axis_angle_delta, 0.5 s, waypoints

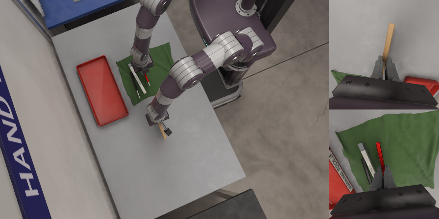R 432 6 51, 1 1 -100, -100 -1 -1, 8. L 460 271 73, -1 0 -100, 100 1 -1, 12. Base. Camera 514 528 1462, -7 -21 -98, -93 38 -1

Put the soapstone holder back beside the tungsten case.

right position: 0.0 0.1 -1.8; rotation: 0.03 0.16 -0.99 0.2; gripper: 0.0
left position: 0.0 0.0 0.0; gripper: 0.0
base: 0.0 0.0 0.0
